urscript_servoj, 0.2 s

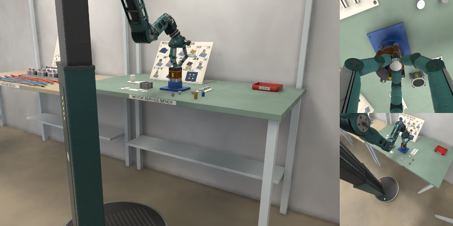R joints -41 26 86 -32 -88 -129, 476 267 1002, -1 1 -100, -96 28 1, 21, tips 0 -19 151, 16 9 152, -16 9 151. Torso joints 826. Base. Camera -300 -1184 1166, 43 86 -26, 89 -45 0
servoj([-0.7114, 0.4489, 1.5017, -0.5590, -1.5298, -2.2464])
rq_move(219)
set_thumb([0.000, -0.019, 0.151])
set_index([0.016, 0.009, 0.152])
set_middle([-0.016, 0.009, 0.151])
set_torso([0.826])
set_base([0.000, 0.000, 0.0000])

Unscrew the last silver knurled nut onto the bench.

servoj([-0.7392, 0.5697, 1.2911, -0.7174, -1.7942, -1.7635])
rq_move(220)
set_thumb([0.000, -0.018, 0.151])
set_base([0.000, 0.000, -0.0005])
